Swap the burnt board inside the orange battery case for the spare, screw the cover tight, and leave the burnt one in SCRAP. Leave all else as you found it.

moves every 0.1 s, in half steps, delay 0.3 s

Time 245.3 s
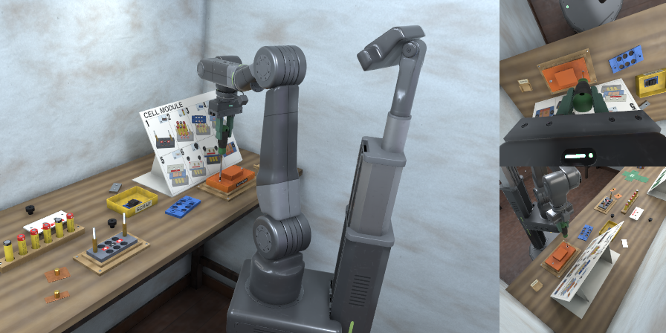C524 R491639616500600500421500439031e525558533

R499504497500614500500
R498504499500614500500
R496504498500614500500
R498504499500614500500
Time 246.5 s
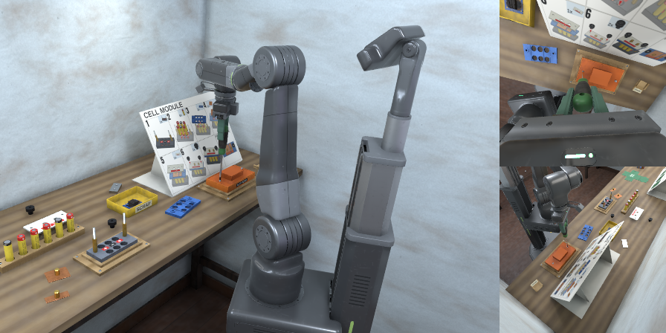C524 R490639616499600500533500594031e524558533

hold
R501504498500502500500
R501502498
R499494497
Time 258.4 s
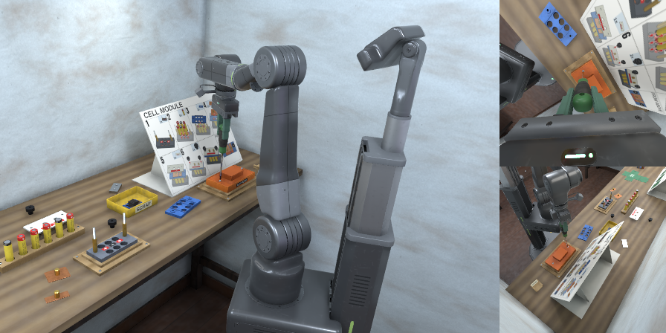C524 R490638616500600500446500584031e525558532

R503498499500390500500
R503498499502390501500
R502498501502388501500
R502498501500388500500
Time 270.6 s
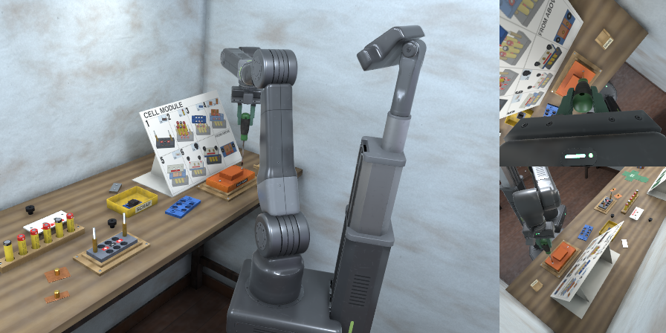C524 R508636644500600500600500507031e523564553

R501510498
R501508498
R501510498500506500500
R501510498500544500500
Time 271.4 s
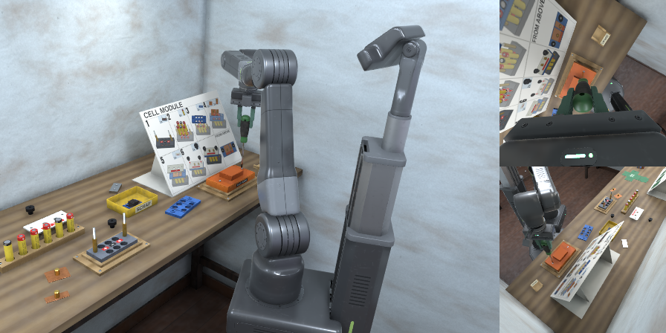C524 R509638644500600501599501484031e523564553

R502510496500608500500
R502510496500608500500
R500510496498608499500
R500510496499608502500
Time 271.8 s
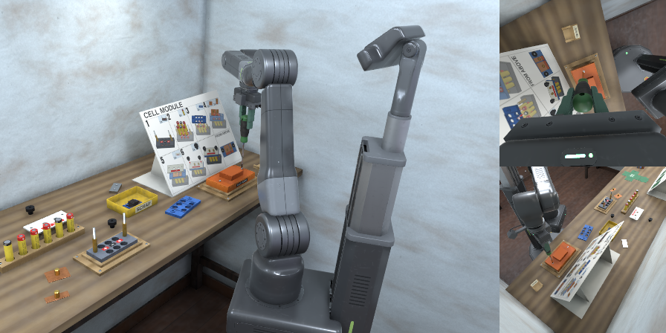C524 R509638644500600501556501417031e523564553

R498510495499608502500
R498510495499610502500
R497510497499610502500
R497510497499608502500
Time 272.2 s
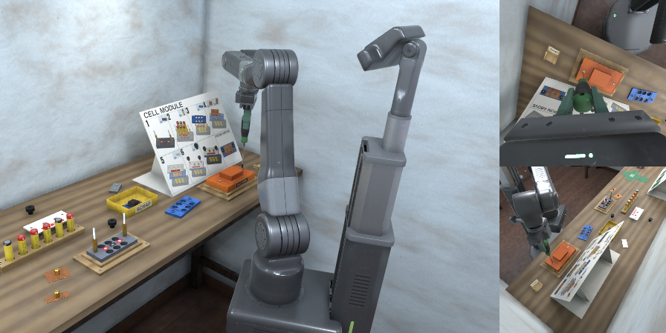C524 R510638644500600501477501403031e523564553

R495510496499608502500
R495510496501608503500
R495510496501608503500
R494510498501608503500
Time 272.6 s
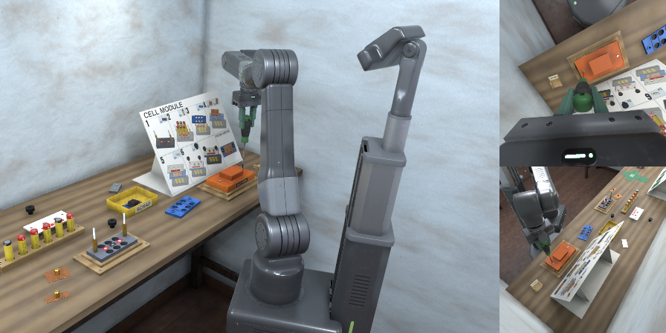C524 R510638643501600500413501451031e523564553

R494510500501608503500
R494510500501608503500
R494510500503608503500
R496510500504608502500
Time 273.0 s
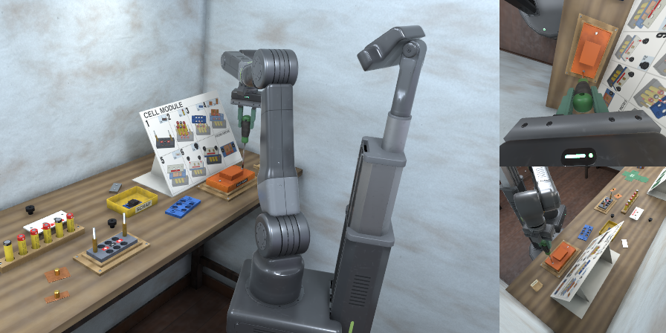C524 R509638642501600500405501530031e523564552

R495510502502608501500
R497510503502608501500
R497510503504608502500
R498510504504610502500
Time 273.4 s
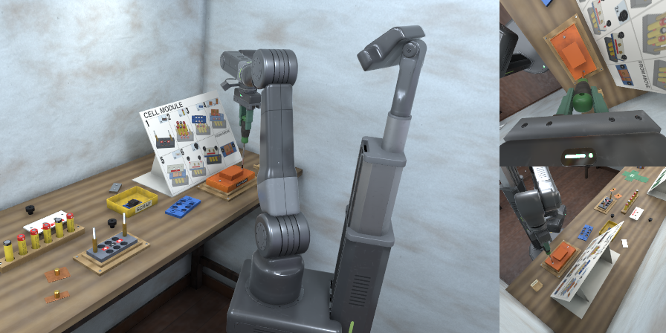C524 R509638642501600499457501590031e523564553

R498510504502610501500
R498510504502608501500
R499510502503600499500
R500510500503562499500
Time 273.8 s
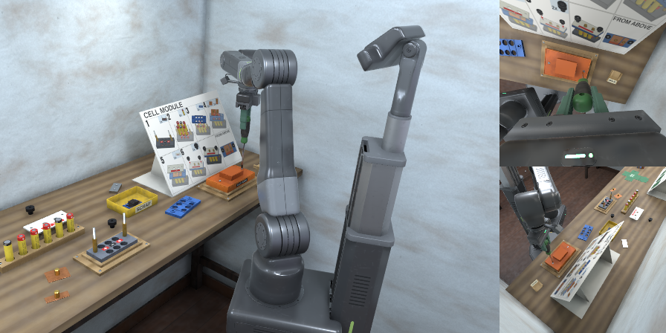C524 R508638643500600499538501593031e523564553

R500510500503522499500
hold
hold
R501498498
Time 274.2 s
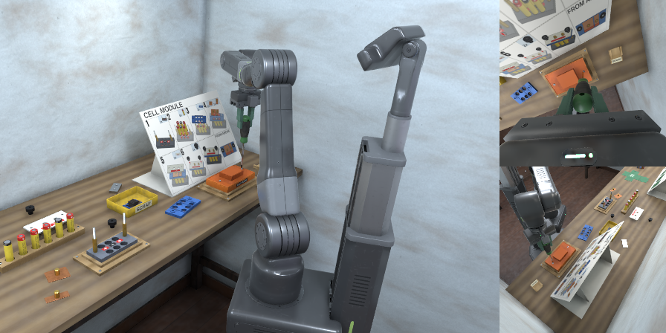C524 R508638643500600500582500557031e523564553

R503488497503494499500
R502484496500454500500
R500490496500410500500
R502498496500392500500
R502498494500390500500
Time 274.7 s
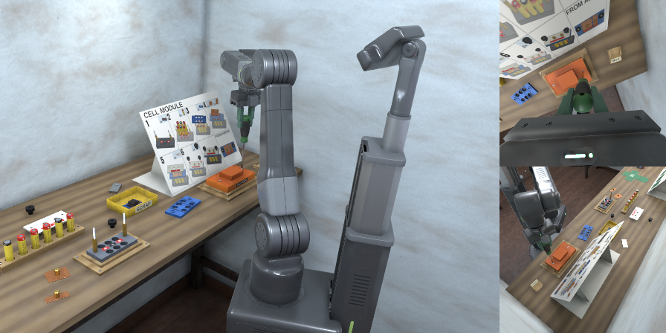C524 R508637644500600501581500558031e523564553

R502498496500390500500
R501498498500388500500
R503498499500388500500
R503498499500388500500
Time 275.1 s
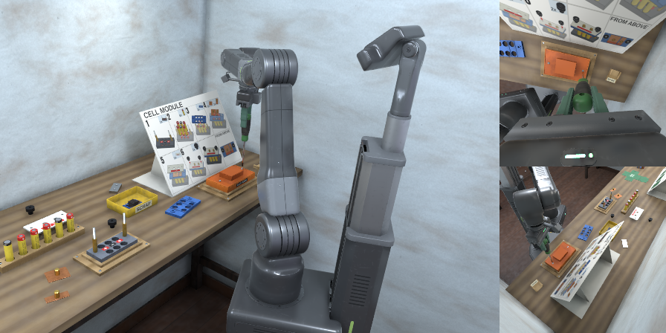C524 R509636643500600500519500598031e523564552

R501500498500390500500
R501500498501390498500
R501498498501388498500
R501498498500388500500
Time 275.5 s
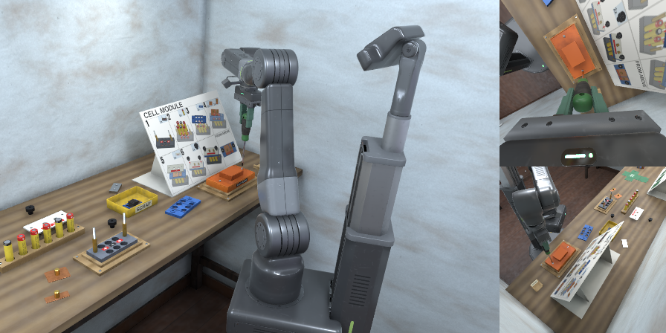C524 R509636643500600500438500578031e523564552

R500498500500388500500
R500498500500388500500
R501498498500390500500
R501500498500390500500
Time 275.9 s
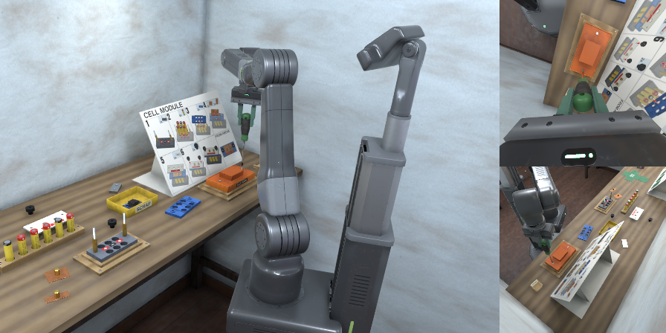C524 R509636643500600500400500505031e523564552

R500500500500388500500
R498498499501388498500
R498498499503388499500
R499498497502390501500
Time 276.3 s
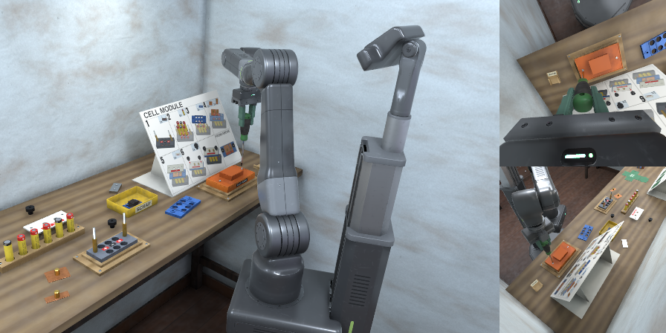C524 R509636643500600500431500428031e523564553

R499498497500390500500
R498500499500396500500
R498512499500436500500
R501520498500486500500
